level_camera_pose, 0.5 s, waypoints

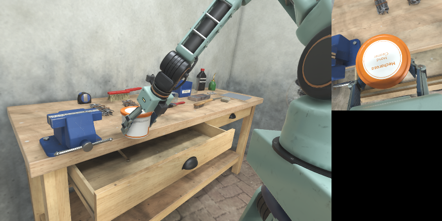R -82 260 624, -40 83 38, 70 1 72, 101. Camera 1195, 3 29 96, 100 -9 0
R479565406460583538570501572101

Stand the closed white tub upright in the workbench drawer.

R487582402460583538570501571092
